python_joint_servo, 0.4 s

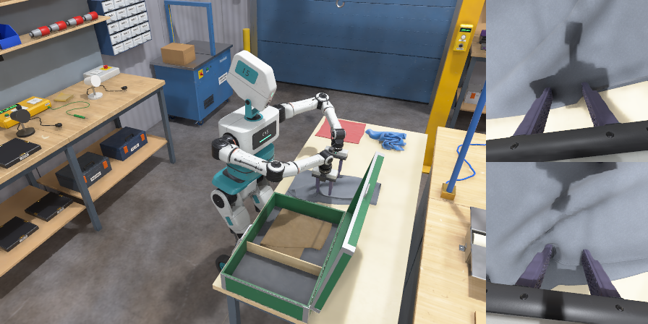R joints 83 -6 -92 65 -90 78 -33, 456 133 29, -4 17 -99, 97 24 0, 56. L joints 96 70 -108 112 -89 71 -35, 411 308 23, 3 -14 -99, -97 -25 0, 56. Torso joints 316. Base. Camera 1176 -1301 1319, -56 60 -57, 75 66 -4
right.servo_j([1.454, -0.108, -1.599, 1.138, -1.575, 1.363, -0.578])
right.gripper.move(0.056)
left.servo_j([1.668, 1.221, -1.889, 1.963, -1.545, 1.232, -0.602])
left.gripper.move(0.056)
torso.move(0.316)
base.move(0.000, 0.000, 0.000)

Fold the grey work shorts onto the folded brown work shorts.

right.servo_j([1.449, -0.109, -1.601, 1.136, -1.578, 1.359, -0.580])
left.servo_j([1.661, 1.219, -1.892, 1.961, -1.551, 1.224, -0.602])
